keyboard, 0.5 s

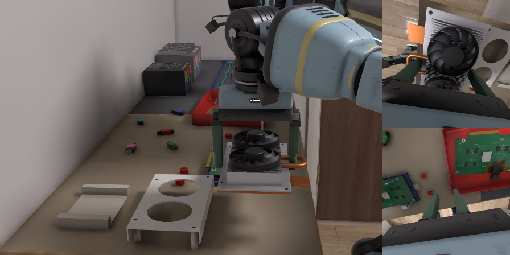R 124 278 1233, 0 100 0, 15 0 99, 33. L 92 303 751, 0 100 0, -99 0 14, 106. Base. Camera 409, -1 31 95, 100 4 0

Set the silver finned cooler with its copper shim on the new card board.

L> a2 r8 w105 x12
